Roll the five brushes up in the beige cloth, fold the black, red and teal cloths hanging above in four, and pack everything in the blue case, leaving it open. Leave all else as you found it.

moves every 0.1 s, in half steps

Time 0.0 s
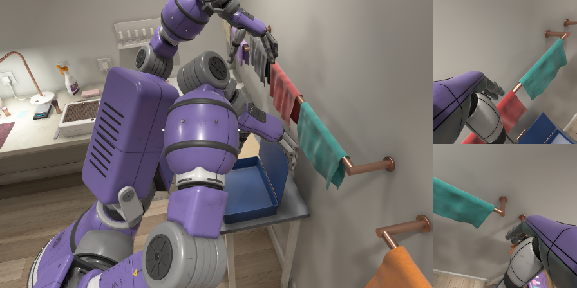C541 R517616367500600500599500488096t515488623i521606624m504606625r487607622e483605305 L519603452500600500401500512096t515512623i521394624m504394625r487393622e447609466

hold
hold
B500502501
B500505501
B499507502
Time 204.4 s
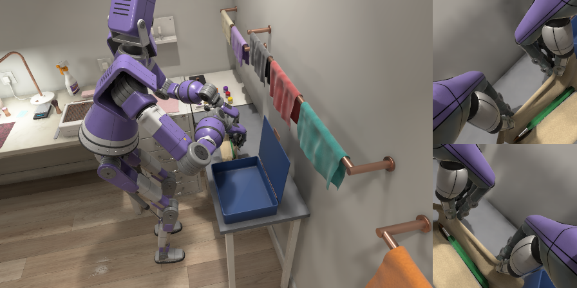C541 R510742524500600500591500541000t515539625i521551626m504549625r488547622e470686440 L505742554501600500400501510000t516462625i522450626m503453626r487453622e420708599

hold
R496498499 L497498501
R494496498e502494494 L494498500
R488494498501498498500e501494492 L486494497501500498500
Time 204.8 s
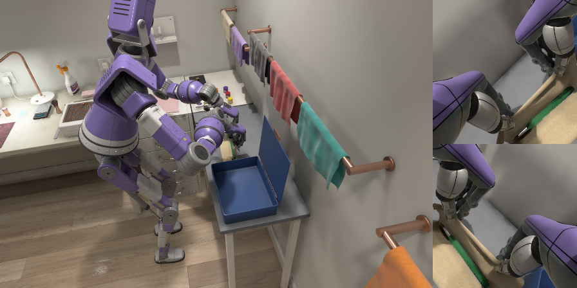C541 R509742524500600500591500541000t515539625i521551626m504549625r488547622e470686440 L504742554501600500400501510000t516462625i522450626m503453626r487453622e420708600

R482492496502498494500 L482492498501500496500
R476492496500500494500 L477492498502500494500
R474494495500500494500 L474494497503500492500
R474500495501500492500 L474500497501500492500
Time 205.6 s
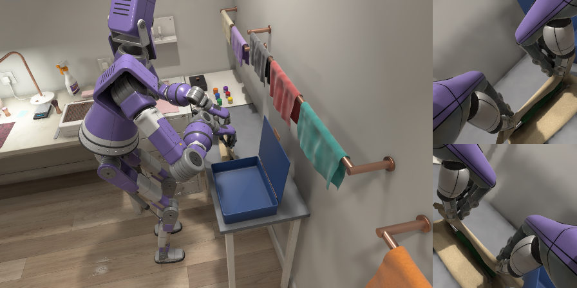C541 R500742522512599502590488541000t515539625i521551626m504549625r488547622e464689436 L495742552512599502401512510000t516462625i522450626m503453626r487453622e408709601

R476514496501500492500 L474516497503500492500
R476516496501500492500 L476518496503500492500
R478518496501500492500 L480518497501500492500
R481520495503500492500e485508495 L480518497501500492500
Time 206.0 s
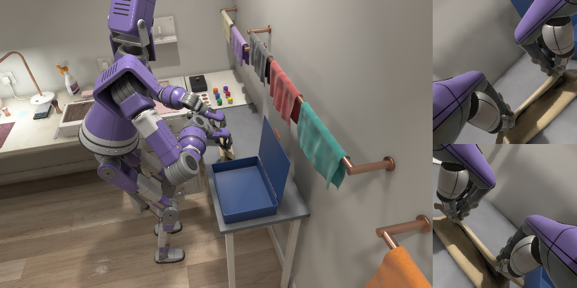C541 R495745522517598503589483541000t515539625i521551626m504549625r488547622e459692435 L490745552517598503402517510000t516462625i522450626m503453626r487453622e401709601

R482518496502500494500 L482518498500500494500
R486514497499500496500 L486514497501500496500
R492508499 L492510499501500496500
R496504499501500498500
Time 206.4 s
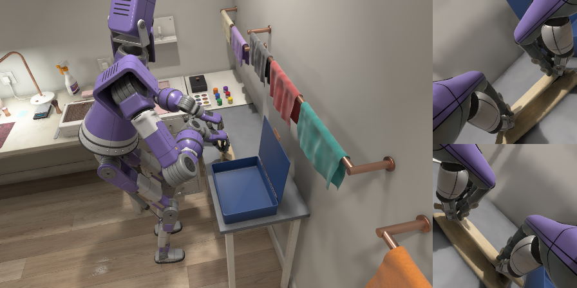C541 R493747521520598503589480541000t515539625i521551626m504549625r488547622e457693434 L488748551521598504403520510000t516462625i522450626m503453626r487453622e396709600

R498502499
hold
hold
hold
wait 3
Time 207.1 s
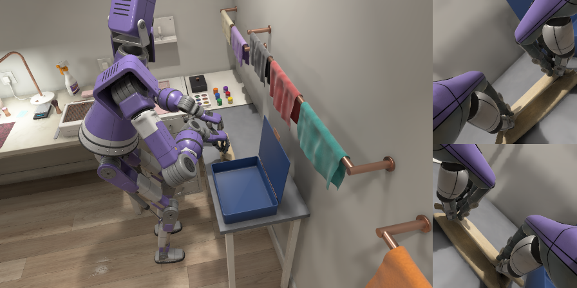C541 R493748521520598504589480541000t515539625i521551626m504549625r488547622e457693434 L488748551521598504403520510000t516462625i522450626m503453626r487453622e396709600

hold
hold
hold
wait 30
R498504499 L497504501
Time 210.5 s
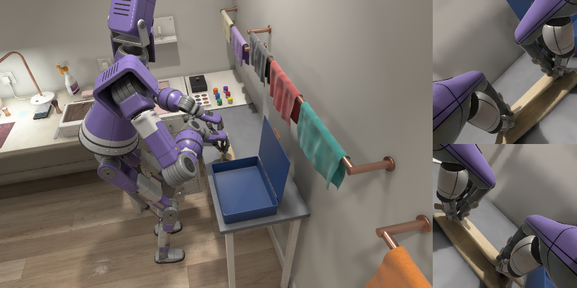C541 R493748521520598504589480541000t515539625i521551626m504549625r488547622e457693434 L488748551521598504403520510000t516462625i522450626m503453626r487453622e396709600

R494508498 L494508500
R488514498501500498500 L490514498501500498500
R484520496 L486520497
R482524496 L484524498
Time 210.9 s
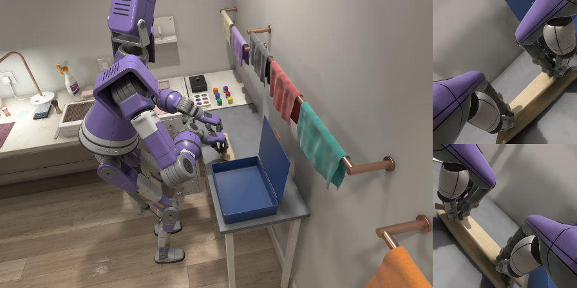C541 R491750521521598504589479541000t515539625i521551626m504549625r488547622e455694434 L486750551521598504403521510000t516462625i522450626m503453626r487453622e393709600

R486522497 L485522499
R488522498 L490522498
R491520497499500502500 L492520499499500502500e497498501
R492518497 L494518500499500504500e503498503
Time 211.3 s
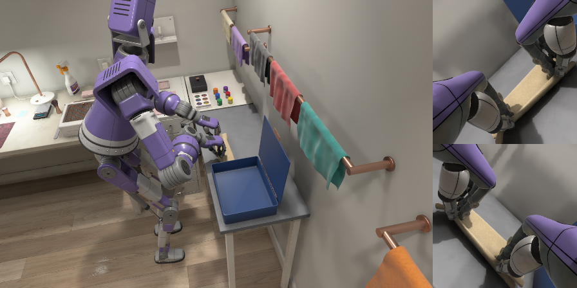C541 R488755520521598504589479541000t515539625i521551626m504549625r488547622e453696434 L484755551521598504403521510000t516462625i522450626m503453626r487453622e391709599

R494516498499500504500 L496516501501500504500e505498504
R496514499498500506500 L497514501500500506500e506500500
R498512499497500508500 L497512501500500506500e506500500
R500510500499500508500 L500510500497500508500
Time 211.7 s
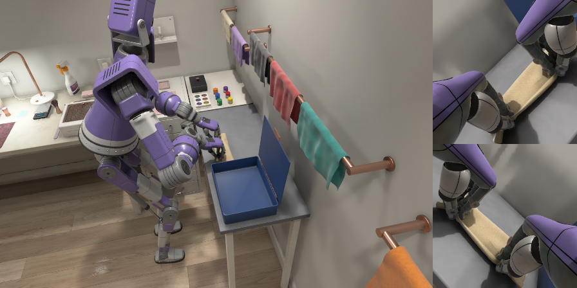C541 R487758520517598503590483541000t515539625i521551626m504549625r488547622e453696435 L483758551517598503402517510000t516462625i522450626m503453626r487453622e392709600

R500510500499500508500 L500508500497500508500
R500508500499500508500 L500508500499500508500
R502506501498500506500 L500506500500500506500
R503504499499500504500 L502504501500500506500
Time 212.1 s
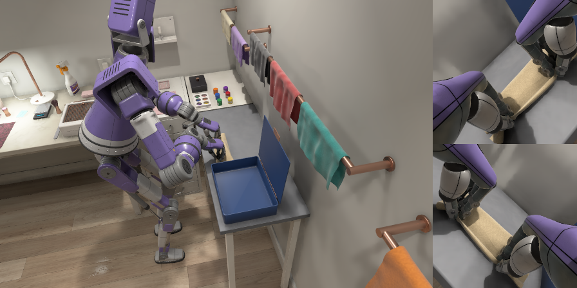C541 R487759520512599502590488541000t515539625i521551626m504549625r488547622e454696435 L483759550512599502401512510000t516462625i522450626m503453626r487453622e394709600

R501504498499500504500 L499504502
Rt501513496
R500504500
L500504500
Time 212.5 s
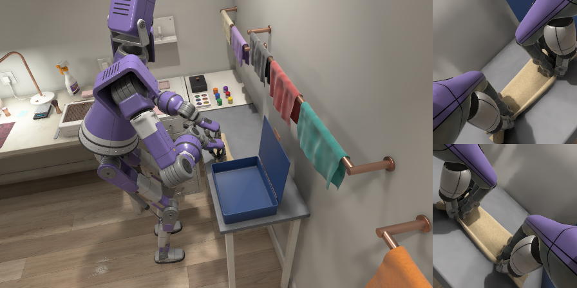C541 R487759520511599502590490541000t515539625i521551626m504549625r488547622e454695436 L483759550511599502401510510000t516461625i522450626m503453626r487453622e395709600

hold
R501504498
hold
hold
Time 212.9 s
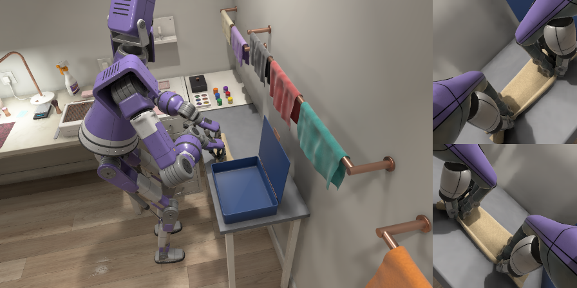C541 R487759520511599502590490541000t515539625i521552626m504549625r488547622e454695436 L483759550510599502401510510000t516461625i522450626m503453626r487453622e395709600

hold
hold
hold
hold
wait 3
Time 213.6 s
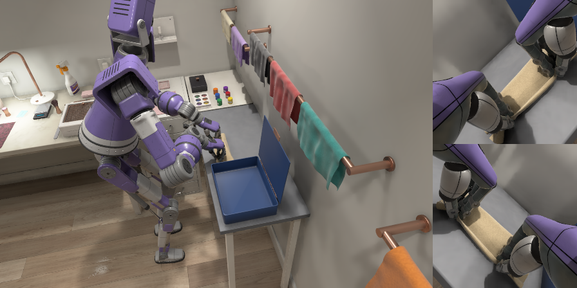C541 R487759520511599502590490541000t515539625i521552626m504549625r488547622e454695436 L483759550510599502401510510000t516461625i522450626m503453626r487453622e395709600

hold
hold
hold
hold
hold
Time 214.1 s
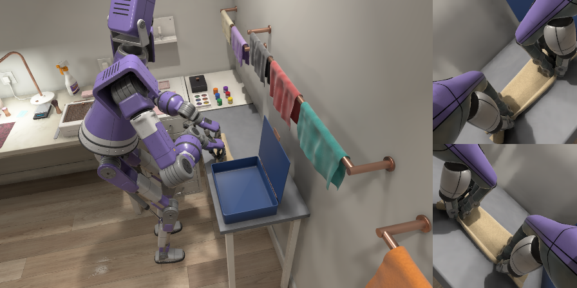C541 R487759520511599502590490541000t515539625i521552626m504549625r488547622e454695436 L483759550510599502401510510000t516461625i522450626m503453626r487453622e395709600

R500504500501500504500t501512496i499492497 L497504501499500504500i498507497m501503498r500499500
R498504499499500508500t501506498i500497499m500503500r500505500 L495504502499500508500t500493497i499501499m500497499r500495500
R494504498498500512500t500497499i500508501m500510501r500511500 L493504502498500512500t499502499i499493500m500489500r500493499
R491504497497500514500t500493499i500508499m500513501r500514500 L490504503497500514500t499508499i500487500m500486500r500489500
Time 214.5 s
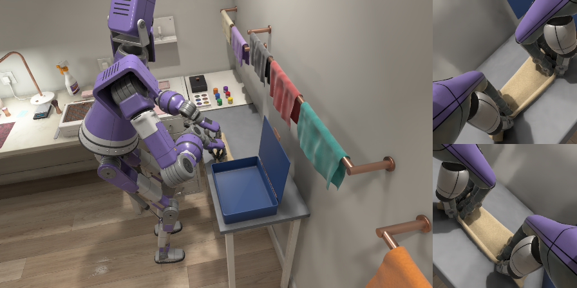C541 R486760520505600501591495541000t515538625i521553627m504553624r487555622e455695436 L481760551505600501401504510001t515461624i521445626m504446625r488448621e396709600

R491502495496500516500t500492499i499510498m500512501r500511500e515490499 L489502502497500514500t499510500i499491499m501488500r500491500
R489502496496500516500t500494500i500510498m500510501e515490499 L489500500497500514500t500506500i500493499m501491500r500492500
R489504496496500516500i500506500m500508502 L489500500498500516500m500494500r500495500
R487504495498500516500i500501501m500506502 L490500498498500516500i500498500
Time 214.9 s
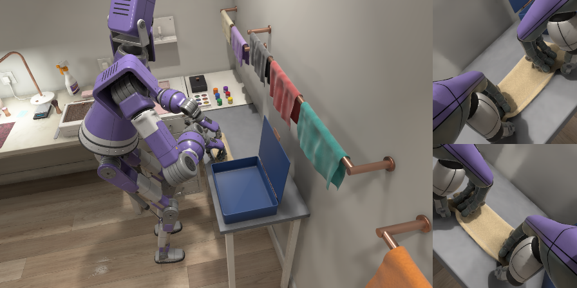C541 R483759519495600499591505541017t515531624i521564625m504562624r487563622e457693435 L479760551494600500401494510018t515469624i521436625m504436625r488438621e398709601

R489504496499500515500m500505502 L490500498497500514500
R491504497498500512500 L490500498498500510500i499500500m500499501
R488502498497500509500t500501500 L488500498499500508500i500501500m500500501
R485502499499500508500m500501501 L486502497498500506500i500502500m500501501
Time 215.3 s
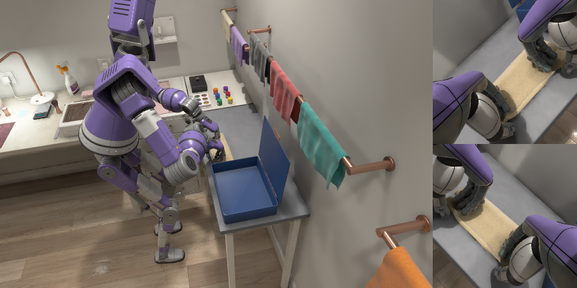C541 R481759519488599498590512541018t515531624i521562625m504566625r487563622e458693435 L476759550488599498401488510018t515469624i521436625m504435625r487437621e400709601

R484502498500500506500m500500501 L486502497498500506500
R484504496500500506500m500499501 L485502499500500506500i500502500m500501500
R484504496498500506500 L486502497500500506500
R484502496498500506500m500499501 L486502497
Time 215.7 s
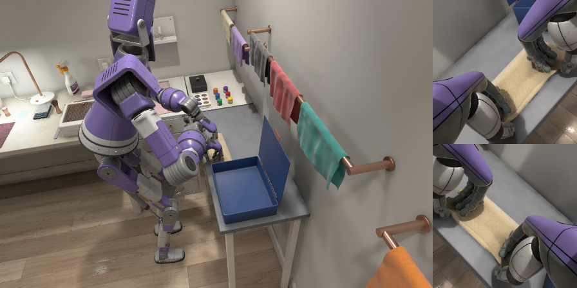C541 R478759518485599497590515541016t515532624i521562625m504563625r487563622e458693435 L473759550484599498402484510016t515469624i521438625m504437625r487437621e399708602

R484502496 L486500497499500504500m500500501
R486502497 L488500498
R486496497 L490496498i500500501m500500501
R488490498 L490490498
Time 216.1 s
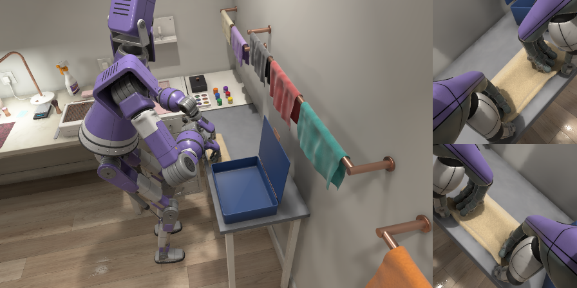C541 R476759518483599497590516541016t515532624i521562625m504563626r487563622e457693434 L471759549483598497402483510016t515469624i521438626m504437626r487437621e397708602

R492484499m500500499 L494482500501500498500
R497476501501500496500 L498476499499500496500
R504472501502500494500 L504472501500500494500
R508470501501500492500e508492495 L508470501501500492500m500500499
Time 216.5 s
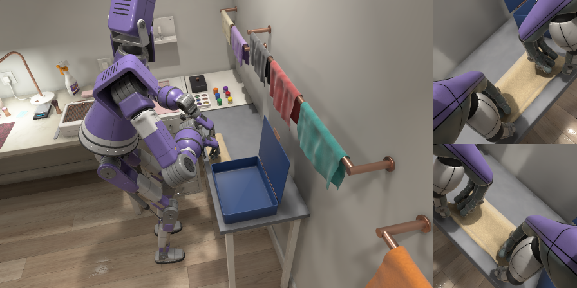C541 R476754518486599498590514541016t515531624i521562625m504563625r487563622e457692433 L471754550486599498401486510016t515469624i521438626m504437626r487437621e396708603

R512472502502500490500e510492497 L512470502502500490500
R512474502502500490500 L514476503503500491500
R510482502501500492500 L512482502503500492500
R508490501 L507490498502500494500
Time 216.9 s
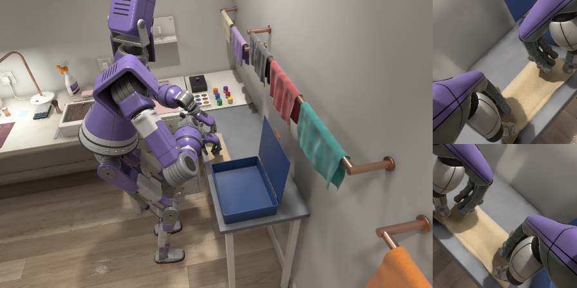C541 R478749518493600499591507541016t515531624i521562625m504563625r487563622e458691433 L473749550492600499401492509016t515469624i521438626m504437625r487437621e397708603

L504496499
R502500501
hold
hold
R501494496501498498500 L505498498499498497500t500503500i500497499m500497500r500497500
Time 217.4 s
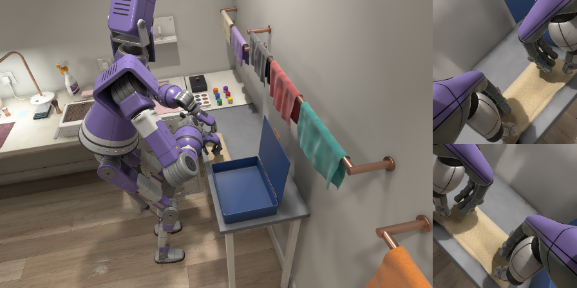C541 R478749518493600499591507541016t515531624i521562625m504563625r487563622e458691433 L474749550493600500401493509016t515469624i521438626m504437625r487437621e397708603

R503488491501496496500 L510498495499496496500t500508500i500491499m500492500r500491500
R507476479502492494500 L520496490502490494500t500513500i500486500m500487500r500488500
R511468470502488494500 L528494487502486494500t500516500i500484500m500484500r500484500e517514470
R516462461503484492500 L532494482503484492500t500515500i500486500m500485500r500486500e522516463
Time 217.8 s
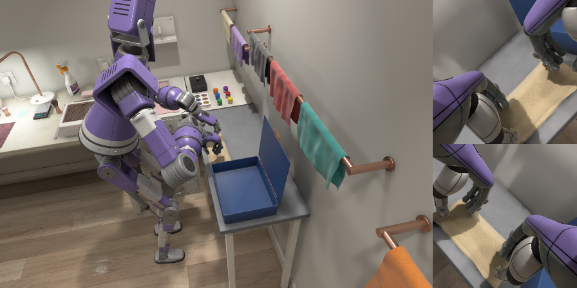C541 R480745515496600499589504546016t515531624i521562625m504563625r487563622e458687428 L478748548497600500400497503043t515482624i521424625m504424625r487424622e398710599

R517460457503480492500 L533496478502484494500m500491500
R519464454503476491500 L534500472501484496500r500496500
R520470452505472493500 L530502468501486498500
R521476452506470494500 L527506465501488498500r500499500
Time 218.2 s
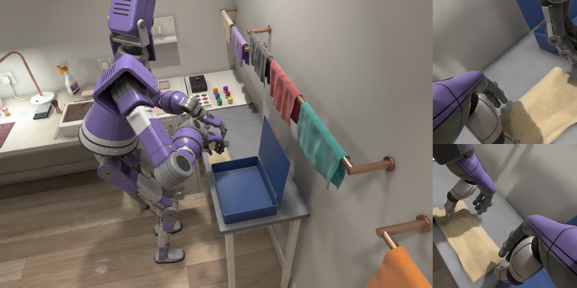C541 R483738507502600501582498558016t515531624i521562625m504563625r487563622e456674416 L484748544499600500400499493061t515491624i521415625m504415625r487415622e403713589

R522478451508470495500 L527506467501488498500
R522480451508470495500 L525508471500490500500
R520480452506470494500 L520512475500492500500e528502480
R520482456506472494500 L516518480e527498497
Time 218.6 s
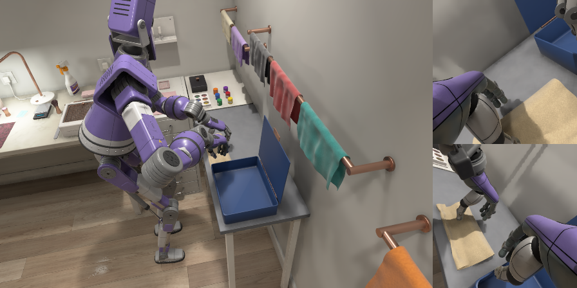C541 R488733496505600507565491575016t515531624i521562625m504563625r487563622e451660406 L489750537500600500401500485062t515492624i521415625m504415625r487414622e408715581

R519484460506476494500 L511522487e522498504
R512488472506482496500 L506524489498498499500e510498502
R509492482503488497500 L505524493
L503522497500500500500
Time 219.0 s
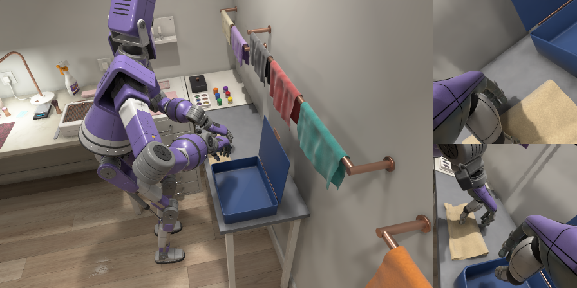C541 R491730490508599512553486583016t515531624i521562625m504563625r487563622e447652403 L491754534500600500401500483062t515492624i521415625m504415625r487414622e411714582

R501500496 L502520501
L500518500
L500516500
L500512500
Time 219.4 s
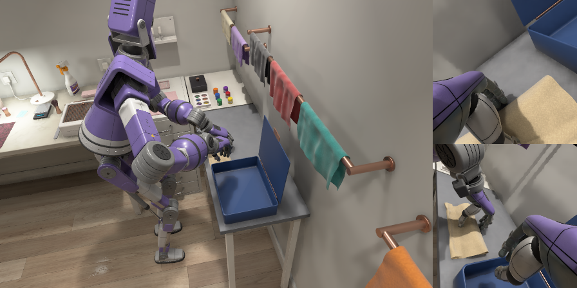C541 R491730489508599512553486584016t515531624i521562625m504563625r487563622e447652403 L491758534500600500401500484062t515492624i521415625m504415625r487414622e411714581

L500506500
hold
L498502499
hold
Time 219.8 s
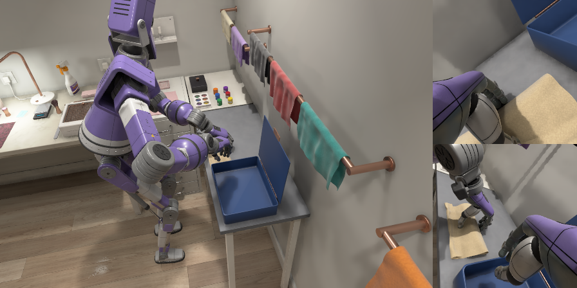C541 R491730489508599512553486584016t515531624i521562625m504563625r487563622e447652403 L491759534500600500401500484062t515492624i521415625m504415625r487414622e411714581

hold
Lt500497500i500503500m500503500r500503500
L502500501t500491500i500509500m500508500r500508500
Lt500488500i500512500m500512500r500512500
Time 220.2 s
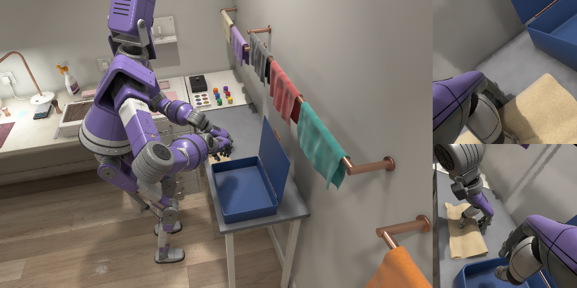C541 R491730489508599512553486584016t515531624i521562625m504563625r487563622e447652403 L491759534500600500401500484050t515486624i521421625m504420625r487420622e411714581

Lt500489500i500512500m500512500r500512500
Lt500501500i500505500m500504500r500505500
Lt500494499r500503500
Lt501490498i500504499m500501499r500504500
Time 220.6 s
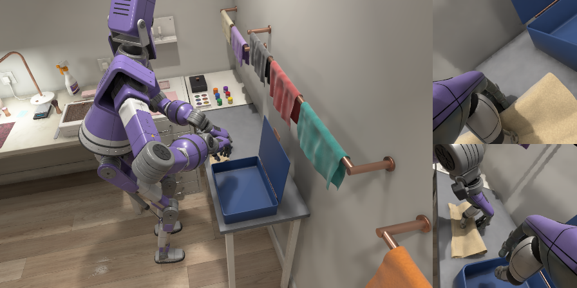C541 R491730489508599512553486584016t515531624i521562625m504563625r487563622e447652403 L491759534500600500401500484039t515481624i521427625m504427625r487429622e411714581

Lt501490499
Lt501493499r500503500
L502500501t500495500
Lm500502501r500502500
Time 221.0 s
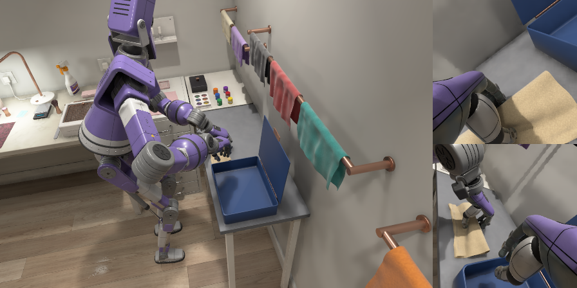C541 R491730489508599512553486584016t515531624i521562625m504563625r487563622e447652403 L492759534500600500401500484034t515478624i521429625m504429624r487432622e411714581

Li500504500
L502504501t500494499i500504500m500502500r500502500
Li500505500r500502500
Lt501493499i500505499m500502499r500502500
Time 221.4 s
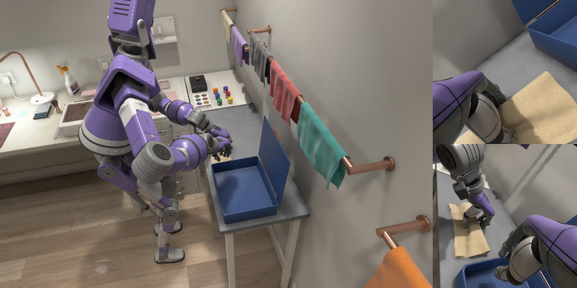C541 R491730489508599512553486584016t515531624i521562625m504563625r487563622e447652403 L492759534500600500401500484033t514478624i521429626m504430625r487433622e411714581

L499506502m500502500r500502500
hold
hold
hold
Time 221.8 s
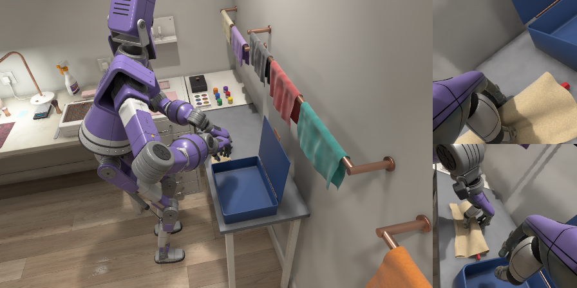C541 R491730489508599512553486584016t515531624i521562625m504563625r487563622e447652403 L492759534500600500401500484029t515475624i521431625m504431625r487435622e411714581

Lt500494499i500504500m500502500r500502500
Lt500494499i500504500
Lm500502499
Lt500494499i500505499m500502499r500502500
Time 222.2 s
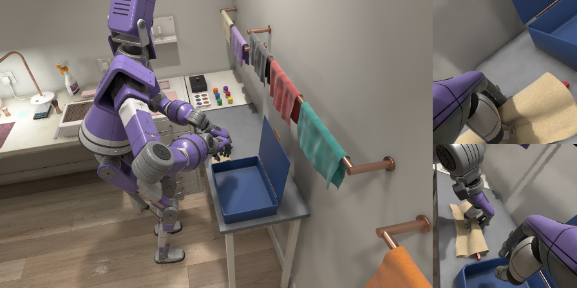C541 R491730489508599512553486584016t515531624i521562625m504563625r487563622e447652403 L492759534500600500401500484024t515472623i521433625m504434624r487436622e411714581

Lt500496499i500504499m500502500
hold
Lr500502499
hold
